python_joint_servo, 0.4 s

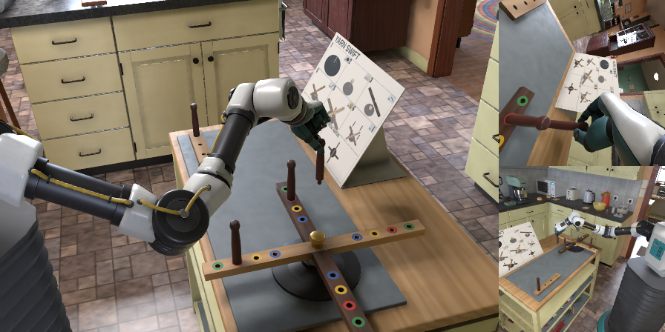R joints 27 58 89 44 -67 -30, 530 -613 200, 17 -52 -84, 95 31 0, 2, tips 15 35 124, 16 60 125, 7 45 63, -10 43 56, -22 42 51. Torso joints 317. Base. Camera -501 -855 841, 78 31 -55, 35 -94 -3
arm.servo_j([0.471, 1.010, 1.551, 0.763, -1.167, -0.529])
arm.gripper.move(0.002)
arm.move_thumb(0.015, 0.035, 0.124)
arm.move_index(0.016, 0.060, 0.125)
arm.move_middle(0.007, 0.045, 0.063)
arm.move_ring(-0.010, 0.043, 0.056)
arm.move_little(-0.022, 0.042, 0.051)
torso.move(0.317)
base.move(0.000, 0.000, 0.000)

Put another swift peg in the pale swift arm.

arm.servo_j([0.460, 1.105, 1.351, 0.709, -1.093, -0.404])
arm.gripper.move(0.000)
arm.move_thumb(0.017, 0.050, 0.119)
arm.move_index(0.018, 0.046, 0.120)
arm.move_middle(0.007, 0.045, 0.062)
arm.move_ring(-0.011, 0.043, 0.055)
